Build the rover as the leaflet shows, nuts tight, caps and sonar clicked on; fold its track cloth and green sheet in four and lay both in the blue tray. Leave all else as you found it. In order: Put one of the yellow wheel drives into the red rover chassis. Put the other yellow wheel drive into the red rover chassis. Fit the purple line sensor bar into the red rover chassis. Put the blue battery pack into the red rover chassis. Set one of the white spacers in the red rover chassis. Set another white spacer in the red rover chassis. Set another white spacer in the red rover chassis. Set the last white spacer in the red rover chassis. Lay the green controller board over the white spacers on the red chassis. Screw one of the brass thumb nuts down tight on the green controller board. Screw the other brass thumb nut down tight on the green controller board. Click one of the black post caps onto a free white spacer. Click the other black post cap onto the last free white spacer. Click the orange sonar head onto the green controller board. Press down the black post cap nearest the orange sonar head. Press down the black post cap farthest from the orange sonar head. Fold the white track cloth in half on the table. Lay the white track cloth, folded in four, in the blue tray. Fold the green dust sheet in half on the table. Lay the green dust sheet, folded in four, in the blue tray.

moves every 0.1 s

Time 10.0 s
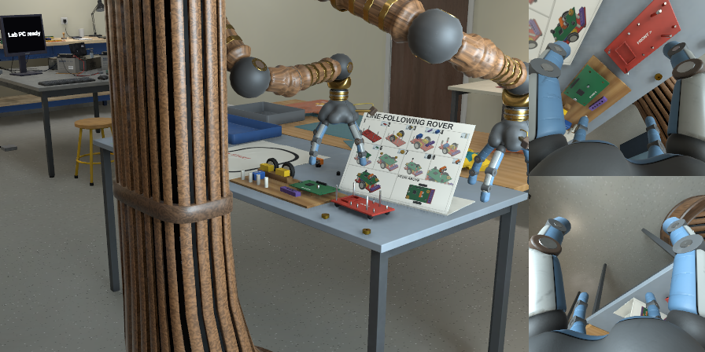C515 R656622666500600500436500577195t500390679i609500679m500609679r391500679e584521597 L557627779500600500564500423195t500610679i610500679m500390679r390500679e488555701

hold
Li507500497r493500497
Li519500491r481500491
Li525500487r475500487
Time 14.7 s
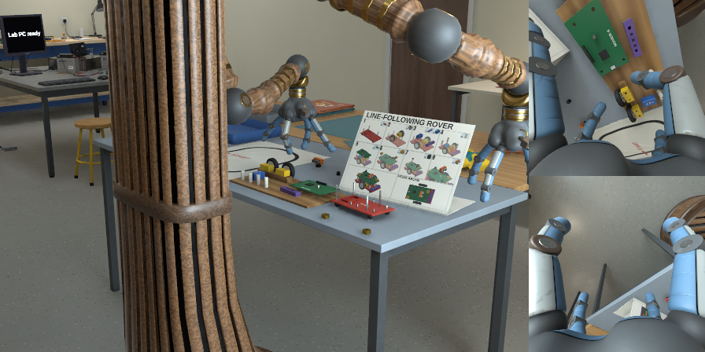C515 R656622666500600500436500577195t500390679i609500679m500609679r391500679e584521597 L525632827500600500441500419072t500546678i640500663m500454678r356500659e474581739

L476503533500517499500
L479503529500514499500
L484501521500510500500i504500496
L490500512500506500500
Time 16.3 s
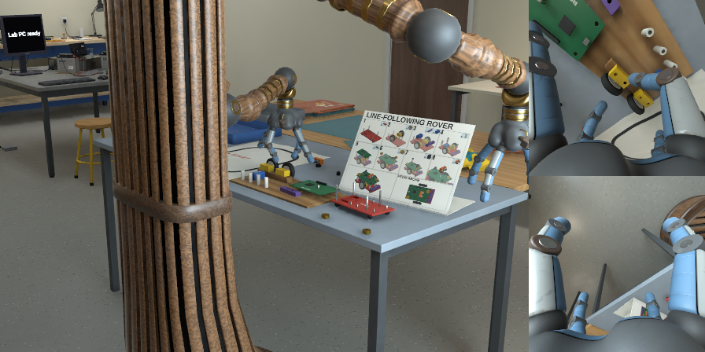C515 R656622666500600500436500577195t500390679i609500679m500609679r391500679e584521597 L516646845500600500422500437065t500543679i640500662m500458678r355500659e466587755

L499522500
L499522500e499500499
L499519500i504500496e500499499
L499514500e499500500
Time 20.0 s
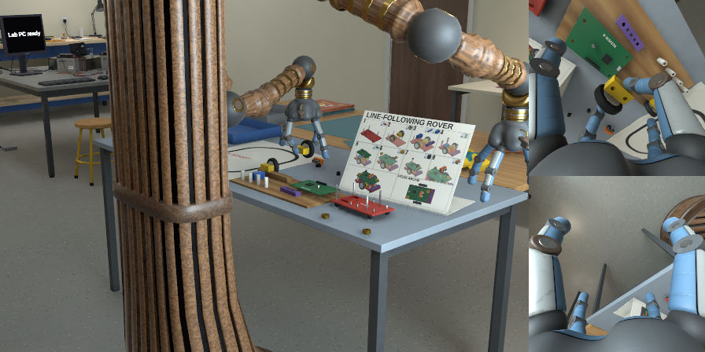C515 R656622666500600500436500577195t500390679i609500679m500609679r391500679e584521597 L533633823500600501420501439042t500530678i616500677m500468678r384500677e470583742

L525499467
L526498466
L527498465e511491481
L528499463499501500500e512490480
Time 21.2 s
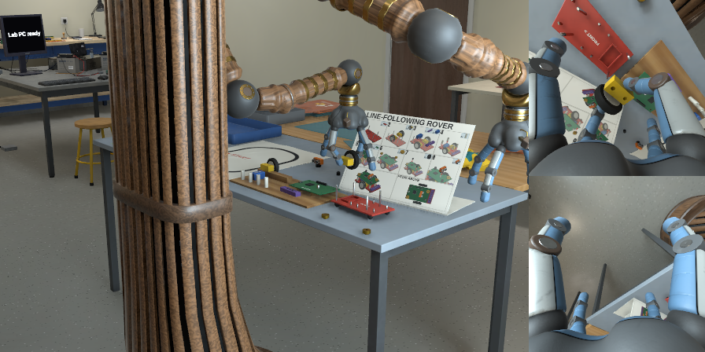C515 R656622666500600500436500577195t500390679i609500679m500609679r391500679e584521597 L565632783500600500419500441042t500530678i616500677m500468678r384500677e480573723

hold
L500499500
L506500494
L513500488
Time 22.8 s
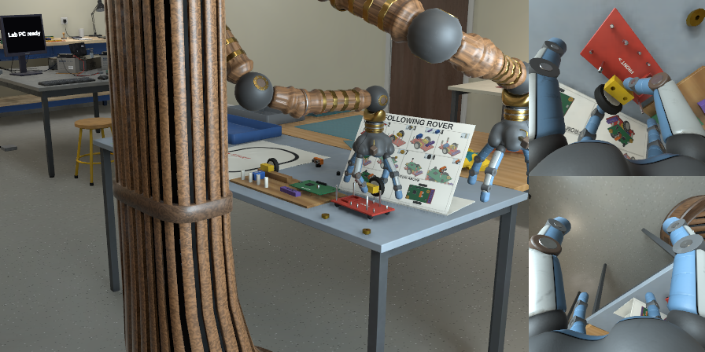C515 R656622666500600500436500577195t500390679i609500679m500609679r391500679e584521597 L584651767500600500419500441042t500530678i616500677m500468678r384500677e490567723

hold
hold
hold
L498501500
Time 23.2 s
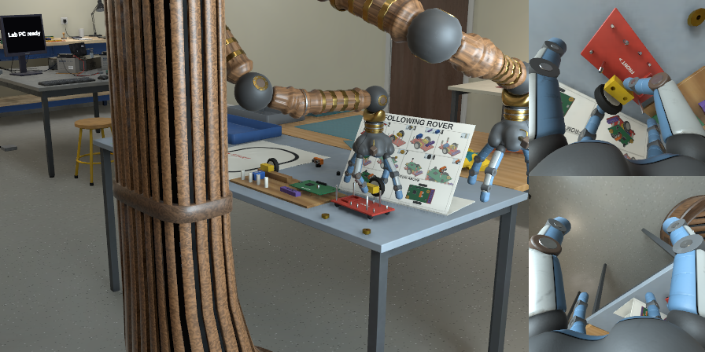C515 R656622666500600500436500577195t500390679i609500679m500609679r391500679e584521597 L584651767500600500419500441042t500530678i616500677m500468678r384500677e490567723

L499503500
L499504500
L499505500
L498506500
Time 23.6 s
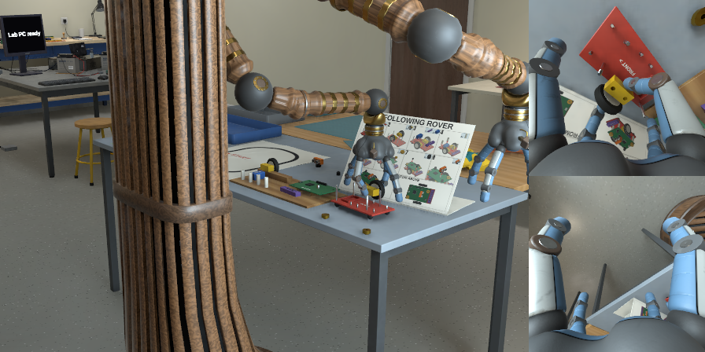C515 R656622666500600500436500577195t500390679i609500679m500609679r391500679e584521597 L584654767500600500419500441042t500530678i616500677m500468678r384500677e490568724

L499506501
L499505501
L498503501
L498501500
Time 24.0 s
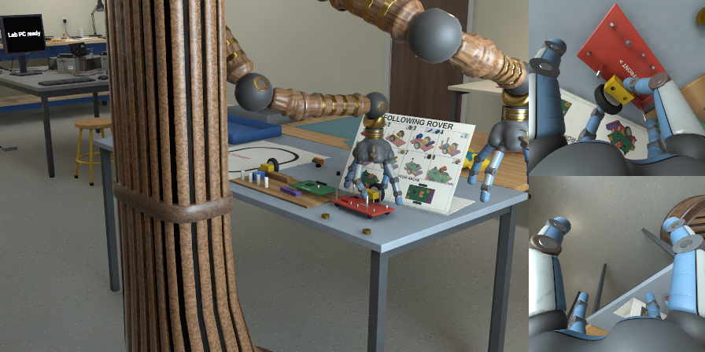C515 R656622666500600500436500577195t500390679i609500679m500609679r391500679e584521597 L584656767500600500419500441042t500530678i616500677m500468678r384500677e490568725

Lt500485493
hold
hold
L499501501
L499502501
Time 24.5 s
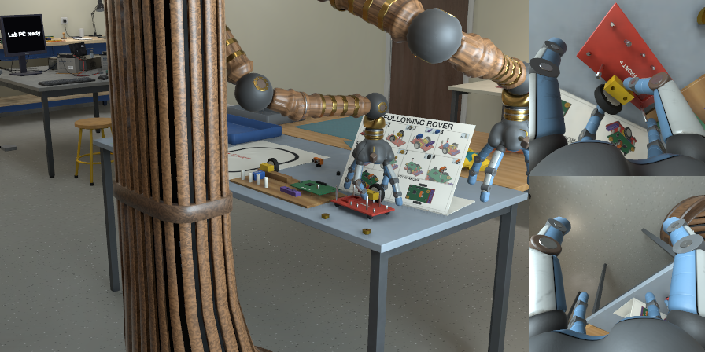C515 R656622666500600500436500577195t500390679i609500679m500609679r391500679e584521597 L584657767500600500419500441042t500530679i616500677m500468678r384500677e490568725

L498502500
L498502500e504497499
L498502500
L499502500
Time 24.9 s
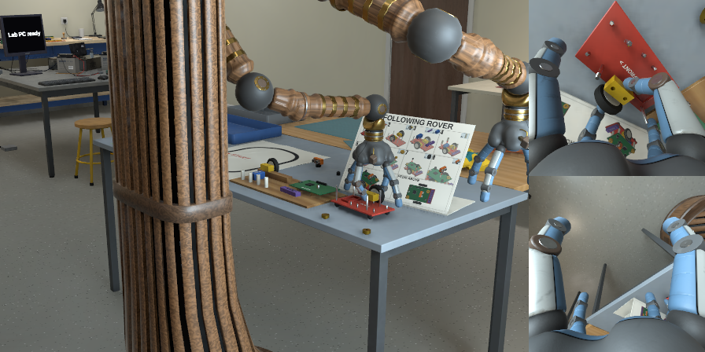C515 R656622666500600500436500577195t500390679i609500679m500609679r391500679e584521597 L584658767500600500419500441042t500530678i616500677m500468678r384500677e490568725

L498503500
L498503500
L498503499
L498502499
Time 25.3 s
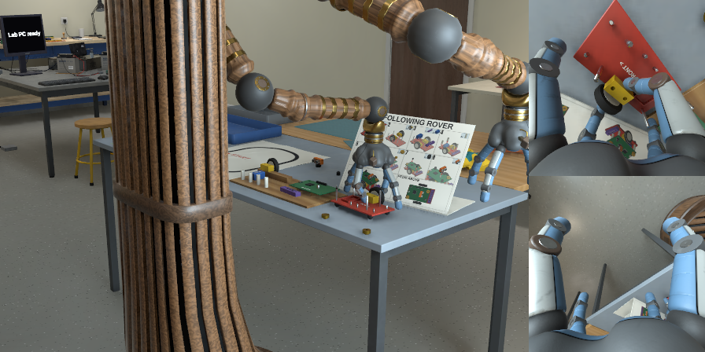C515 R656622666500600500436500577195t500390679i609500679m500609679r391500679e584521597 L584659768500600500419500441042t500529678i616500677m500468678r384500677e490568725

L498502500
L498503500
hold
L499503500
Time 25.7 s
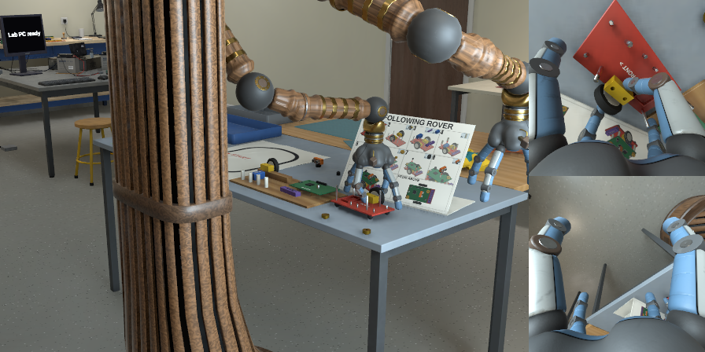C515 R656622666500600500436500577195t500390679i609500679m500609679r391500679e584521597 L584659767500600500419500441042t500529678i616500677m500467678r384500677e491568726

hold
hold
L498502500t500493497m500513494
L498501500t500501500m500501500
Lm500499500
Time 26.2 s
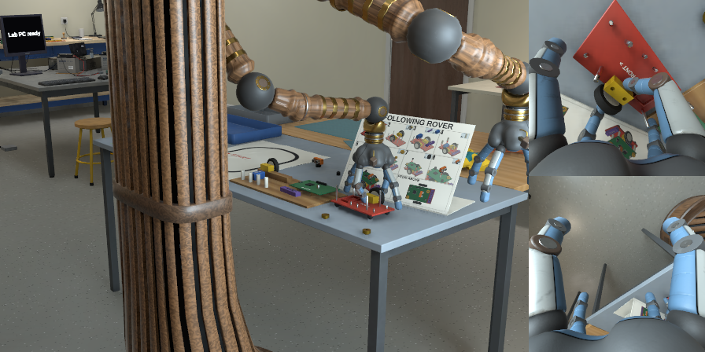C515 R656622666500600500436500577195t500390679i609500679m500609679r391500679e584521597 L584660767500600500419499441043t500529678i616500677m500466679r384500677e491568726

L498500500t500502500m500499500
Lt500503500m500500499
L499499500t500504501m500499499
Lt500510501i513500494m500495499r488500493
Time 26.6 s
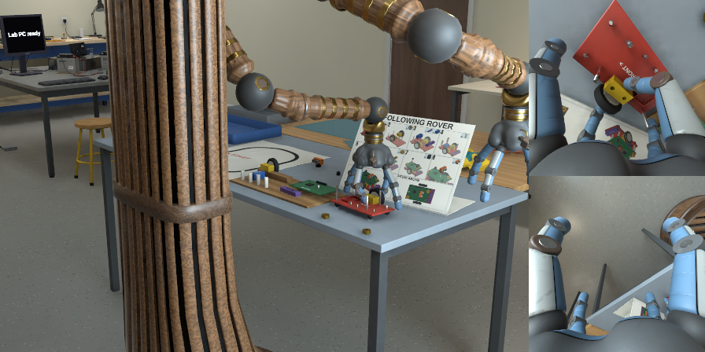C515 R656622666500600500436500577195t500390679i609500679m500609679r391500679e584521597 L584660767500600500419500441048t500531678i616500677m500464679r384500677e491568726

Lt500511501i520500489m500495500r483500491
Lt500510501i523500486m500498500r480500487
Lt500507501r484500489
Li511500491r487500490
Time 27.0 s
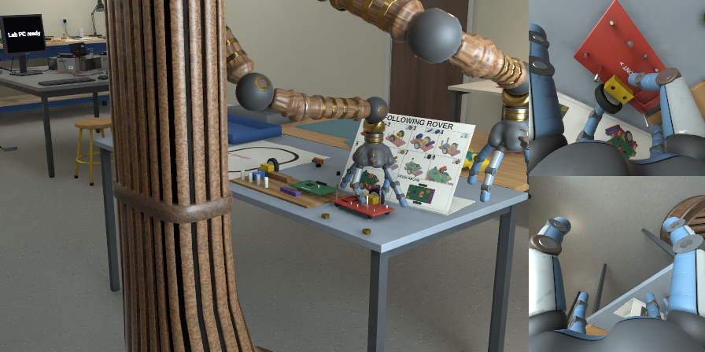C515 R656622666500600500436500577195t500390679i609500679m500609679r391500679e584521597 L584659767500600500419500441062t500542678i639500663m500460678r364500665e490568726

Lr491500493
L498498500i504500496r495500496
L498490500t500496499i502500498m500505498r501500501
L498478500t500492498i498500502m500510497r506500505
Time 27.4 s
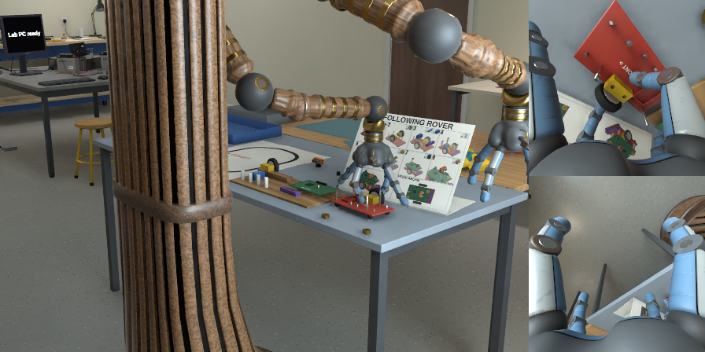C515 R656622666500600500436500577195t500390679i609500679m500609679r391500679e584521597 L584658768500600500419500441062t500544679i641500662m500461678r355500658e490568725

L497464501t500492498i494500505m500510497r508500507
L494455504t500502501i506500495m500497502r497500497e502493489
L488457510t500503502i505500495m500491503e501495491
L483466515i505500496r495500496e499499496
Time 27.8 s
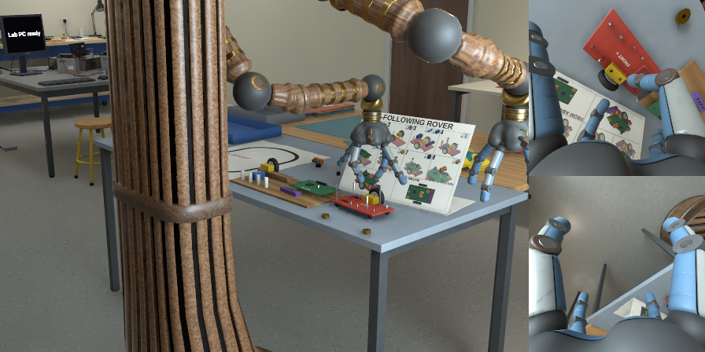C515 R656622666500600500436500577195t500390679i609500679m500609679r391500679e584521597 L582640770501600500419501441056t500540678i642500662m500464678r358500661e488567721

L480482519i505500496r495500496
L478494522500499501500i505500496
L475500526
L473501528
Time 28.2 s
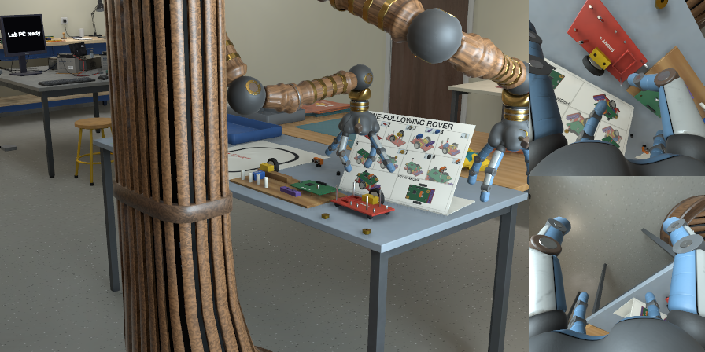C515 R656622666500600500436500577195t500390679i609500679m500609679r391500679e584521597 L572636779501600500420501440061t500540679i645500659m500459679r355500659e484571723

L471500530500499500500i501500499e492509510
L469499532i502500498e492508510
L467500535e491509514
L466500537500499501500e491510516
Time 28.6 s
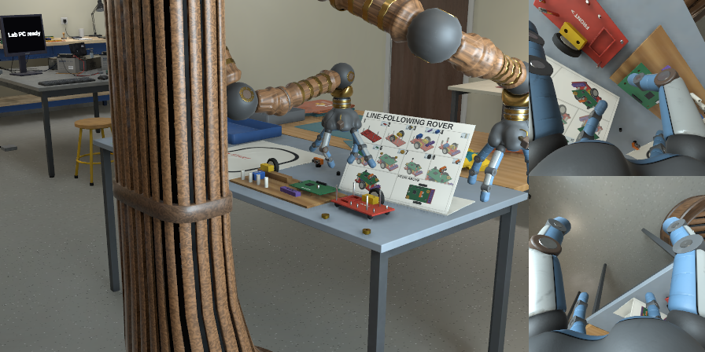C515 R656622666500600500436500577195t500390679i609500679m500609679r391500679e584520597 L560636794501600500420501440061t500540679i644500659m500459679r355500659e478575728

L465500538e491510517
L464500539e491510518
L463500539e491510519
L463500540500499500500e492509519
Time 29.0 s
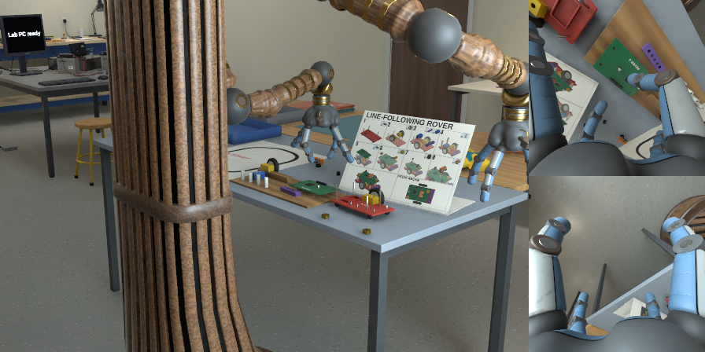C515 R656622666500600500436500577195t500390679i609500679m500609679r391500679e584521597 L544636811501600500421500439061t500540679i644500660m500459679r355500659e473581736

L463500540i503500497
L463500540500499500500
L463500540
L464500539
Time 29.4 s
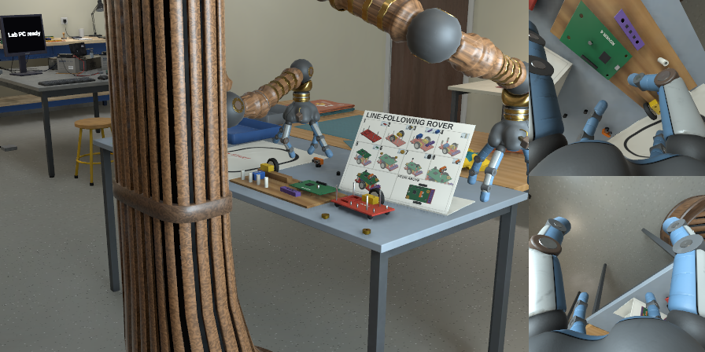C515 R656622666500600500436500577195t500390679i609500679m500609679r391500679e584521597 L528636829501600500422500438061t500540679i644500660m500459679r355500659e469584746

L465500538500499500500
L466500537e499503521
L468501535e500502520
L469503534501499500500e498502520
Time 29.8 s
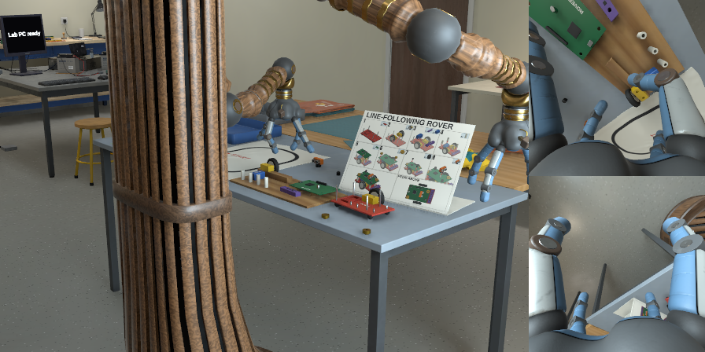C515 R656622666500600500436500577195t500390679i609500679m500609679r391500679e584521597 L514636846501600499422500437061t500540679i644500660m500459679r355500659e467586755

L471511532e496502519
L472518530e496502517
L477518524
L484515517
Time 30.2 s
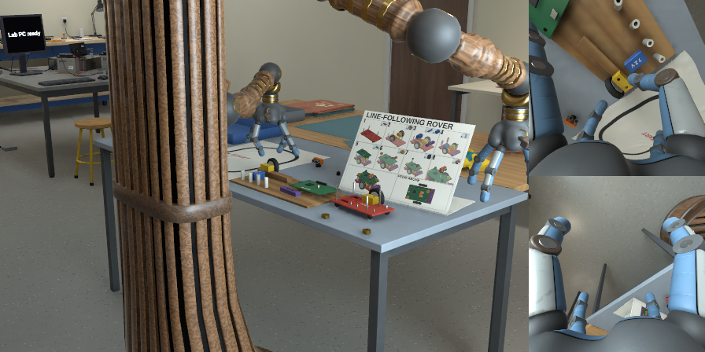C515 R656622666500600500436500577195t500390679i609500679m500609679r391500679e584521597 L502643859500600499422500437061t500540679i644500660m500459679r355500659e466587763

L493508509
L497502502
hold
hold
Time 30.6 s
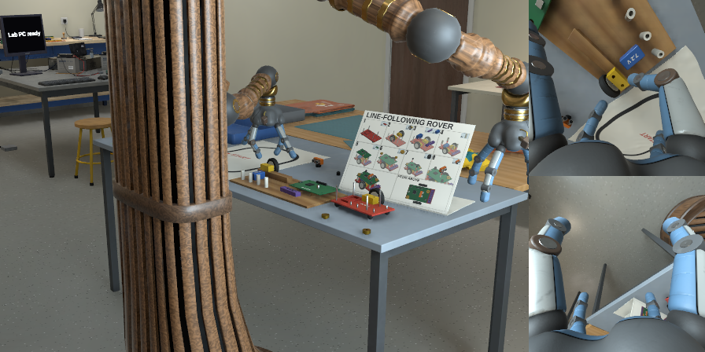C515 R656622666500600500436500577195t500390679i609500679m500609679r391500679e584521597 L501645861500600500422500437061t500540679i644500660m500459679r355500659e465587764

L500504500500501500500
L500508501
L500513501500502500500
L500516501500503500500
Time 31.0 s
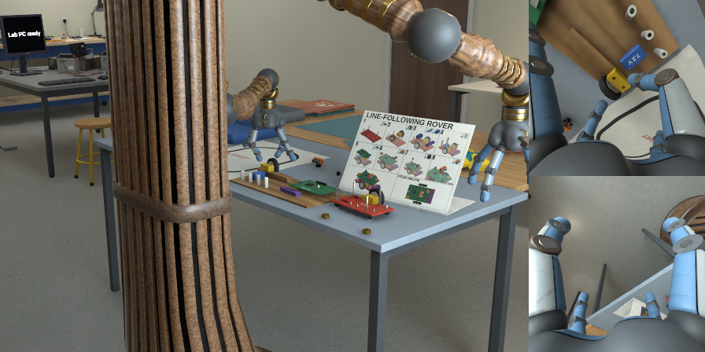C515 R656622666500600500436500577195t500390679i609500679m500609679r391500679e584521597 L501649861500600500421500438061t500540679i644500660m500459679r355500659e464587765

L499517500501503500500
L499516500
L499513500
L499509500500500500500
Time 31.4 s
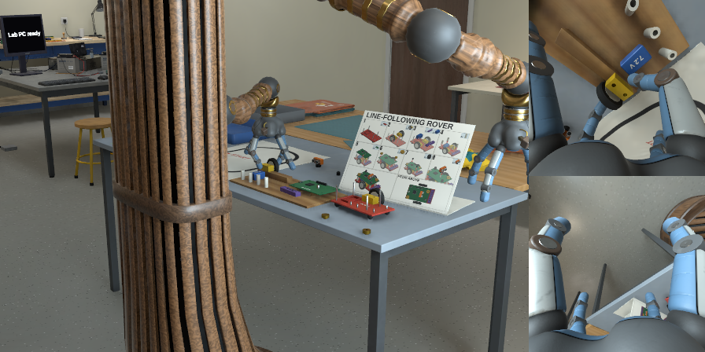C515 R656622666500600500436500577195t500390679i609500679m500609679r391500679e584521597 L502656862500600500420500441061t500540679i644500660m500459679r355500659e462588765

L499505500
Lt500501500
L499502500
hold
Lt500499501i502500498m500503500
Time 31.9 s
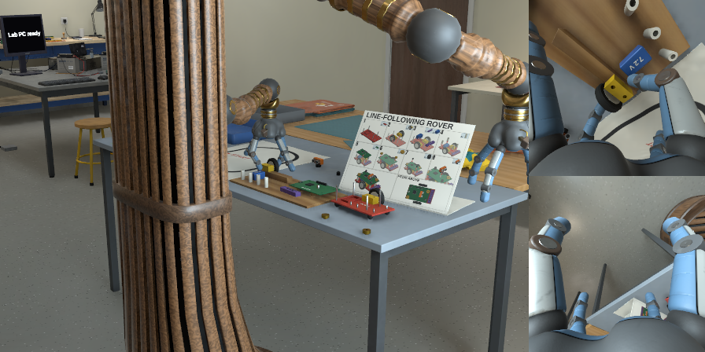C515 R656622666500600500436500577195t500390679i609500679m500609679r391500679e584521597 L501657861499600500419499441060t500539678i644500660m500459679r355500659e462588765

Lt500493501m500509500
Lt500490501m500512500
Lt500496498i502500498m500508497r499500499
Lt500491496i499500501m500516493r503500502
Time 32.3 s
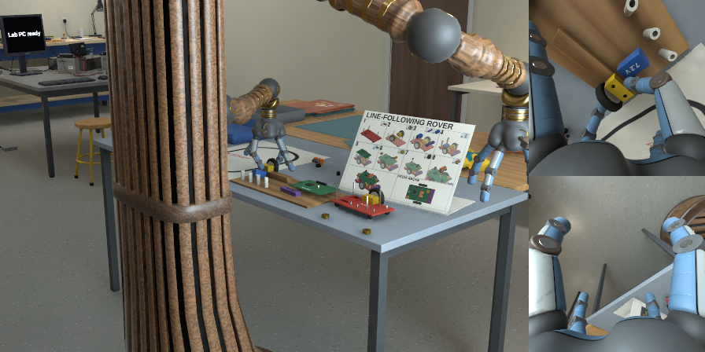C515 R656622666500600500436500577195t500390679i609500679m500609679r391500679e584521597 L501656861499600500420499441045t500531678i642500661m500467680r356500659e462588765

Lt500486493i495500504m500524487r507500505
Lt500484493i493500506m500524488r508500507
Li492500506m500524488r506500504
Li493500505r504500502
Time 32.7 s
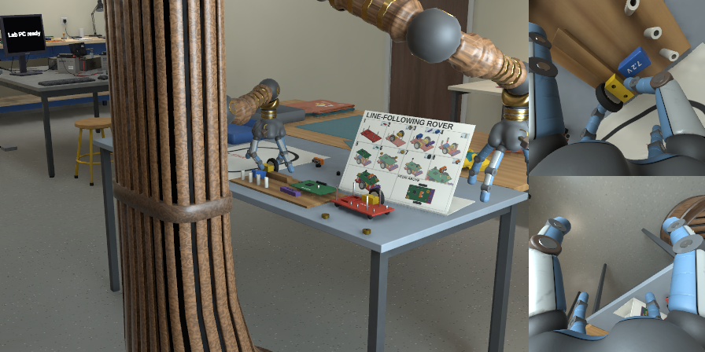C515 R656622666500600500436500577195t500390679i609500679m500609679r391500679e584521597 L501657862499600500420500441042t500531677i635500667m500469678r367500668e462588765

Li495500503r504500503
Li499500501r508500505
L499499500
L499489500i503500498r503500502e506498498
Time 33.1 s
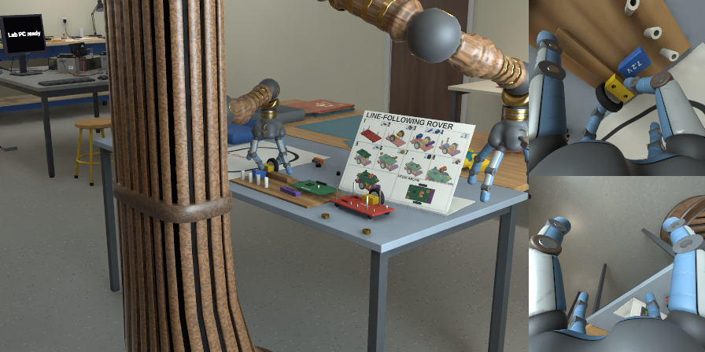C515 R656622666500600500436500577195t500390679i609500679m500609679r391500679e584521597 L501657862499600500420500441042t500531677i627500672m500469678r375500673e462588765

L499479500500501499500r502500501
L500475499500506499500
L500476498500511500500
L502480497500514500500r502500501
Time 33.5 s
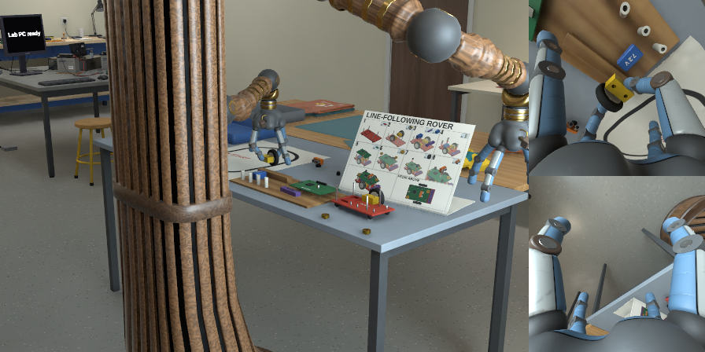C515 R656622666500600500436500577195t500390679i609500679m500609679r391500679e584521597 L502647861500600501415500448042t500531677i627500673m500469678r377500674e462588765

L504485495499516500500
L506488493499517500500
L508489493500517500500
L508491492500517499500e499500500
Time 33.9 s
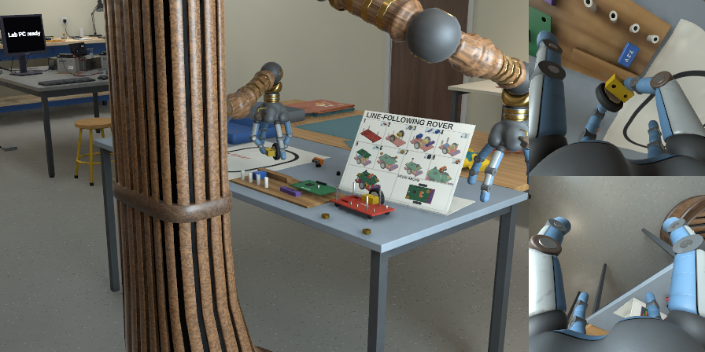C515 R656622666500600500436500577195t500390679i609500679m500609679r391500679e584521597 L505641859500600501404500472042t500531677i626500673m500469678r378500675e459589767

L507492491499517499500
L507492491500517500500
L506493491500517500500
L506493491499517500500
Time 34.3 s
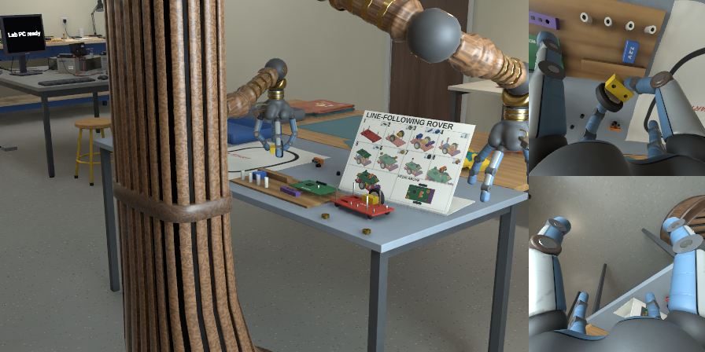C515 R656622666500600500436500577195t500390679i609500679m500609679r391500679e584521597 L509638854500600500400500498042t500531677i626500673m500469678r378500675e456589767

L506493491500517500500
L507493491500517499500
L507493490499517499500
L506494490499517500500
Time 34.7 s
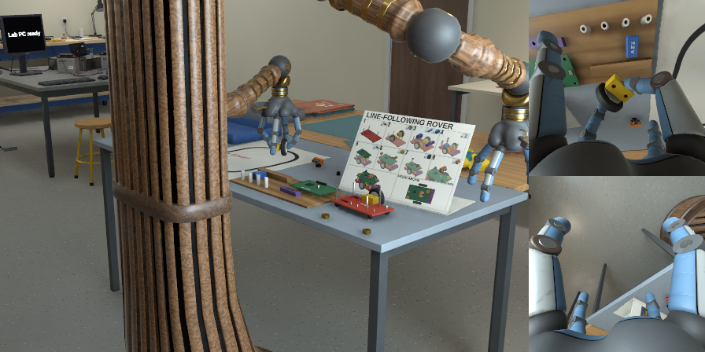C515 R656622666500600500436500577195t500390679i609500679m500609679r391500679e584521597 L512635850500600500403500525042t500531677i626500673m500469678r378500675e454590768

L507494490500517500500
L508494489500516499500
L508495489500517499500
L508496489500517500500
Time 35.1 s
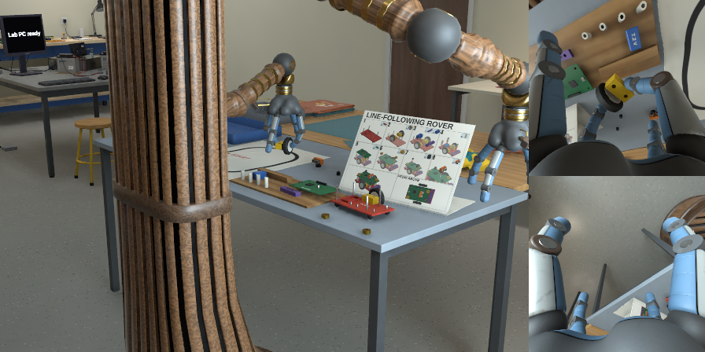C515 R656622666500600500436500577195t500390679i609500679m500609679r391500679e584521597 L517632846501600500413500550042t500531677i626500673m500469678r378500675e452590768

L508496488500517500500
L509497488500517500500
L509498489499516500500
L507498491499513499500e506499496
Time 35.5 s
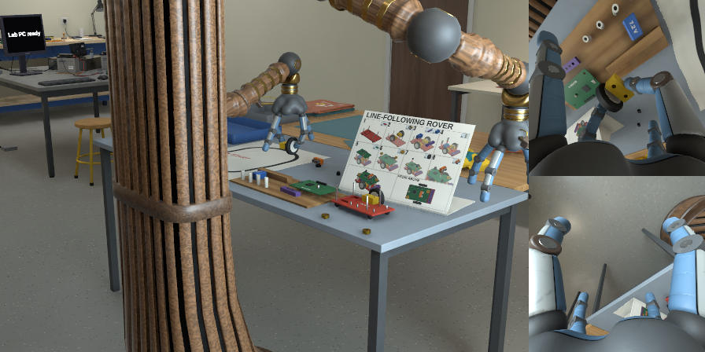C515 R656622666500600500436500577195t500390679i609500679m500609679r391500679e584521597 L521631840500600500429500571042t500531677i626500673m500469678r378500675e452590768

L504498493500509499500
L501499496500504500500
hold
hold
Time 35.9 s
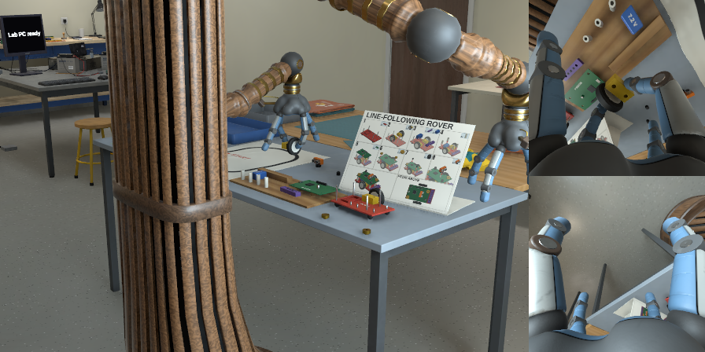C515 R656622666500600500436500577195t500390679i609500679m500609679r391500679e584521597 L522631838500600500435500576042t500531677i626500673m500469678r378500675e452590767

L501499494500504500500
L504498487500508500500
L506498481500513500500
L508498476500516500500
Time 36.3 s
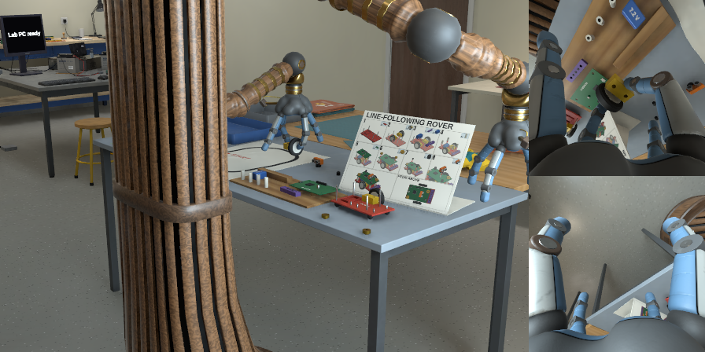C515 R656622666500600500436500577195t500390679i609500679m500609679r391500679e584521597 L524631833500600500445500584042t500531677i626500673m500469678r378500675e449590768

L509498473500517500500
L510498472500517499500
L511498473499517499500
L511499473499517500500
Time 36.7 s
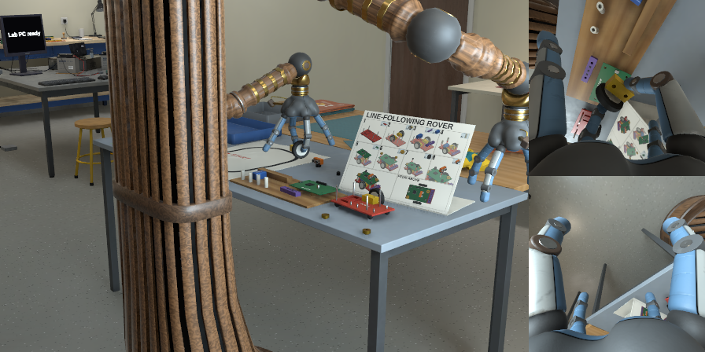C515 R656622666500600500436500577195t500390679i609500679m500609679r391500679e584521597 L529630821500600500469500595042t500531677i626500673m500469678r378500675e444591769

L512499472500517500500
L512499471500517500500
L512499471499517500500
L513499471499517500500
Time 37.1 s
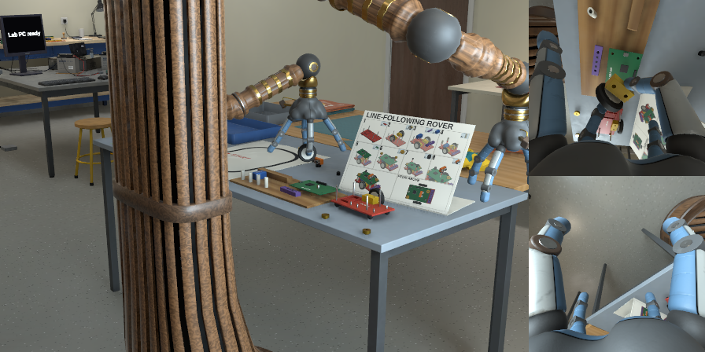C515 R656622666500600500436500577195t500390679i609500679m500609679r391500679e584521597 L535630808500600500495500600042t500531677i626500673m500469678r378500675e444591768

L514499471500517500500
L514499471500517500500
L515499470499517499500t500484492r501500500
L516500468499517499500
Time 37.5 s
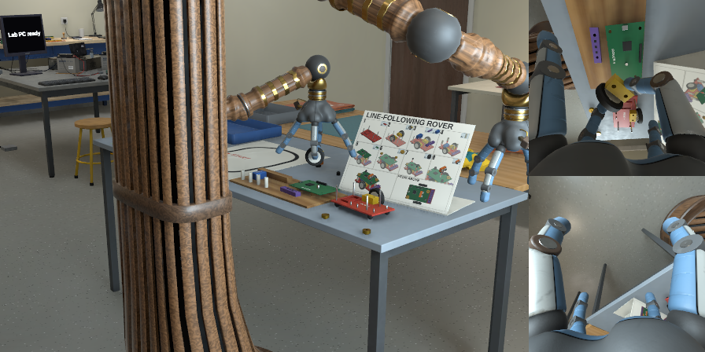C515 R656622666500600500436500577195t500390679i609500679m500609679r391500679e584521597 L541630797500600500519500598042t500531677i626500673m500469678r378500675e447591765

L518501465500517500500r502500501
L520502462500517500500r503500501e517498483
L521503461500517500500
L521504460500518500500
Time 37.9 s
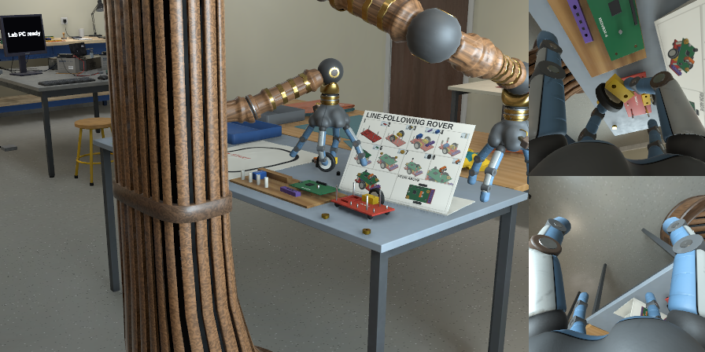C515 R656622666500600500436500577195t500390679i609500679m500609679r391500679e584521597 L551631778500600500547500588042t500531677i627500673m500469678r382500676e453590759

L521506463500517499500m499523489r503500501
L520507464500517499500
L518508468501517500500
L516509472500517499500
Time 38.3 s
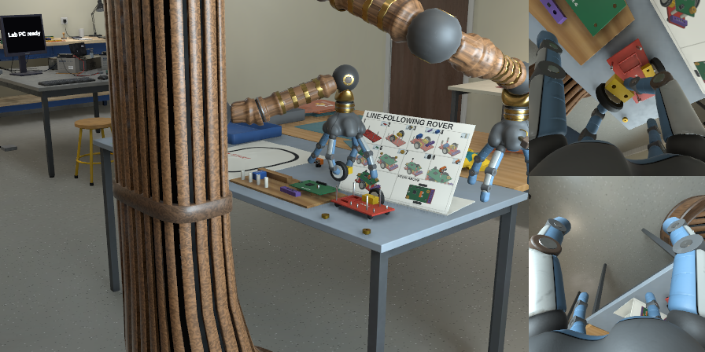C515 R656622666500600500436500577195t500390679i609500679m500609679r391500679e584521597 L561635762499600501569499572042t500531677i627500673m499469678r384500677e460588753

L512510479500516499500
L509514485500514499500
L507524490500508499500e505497493
L504532493
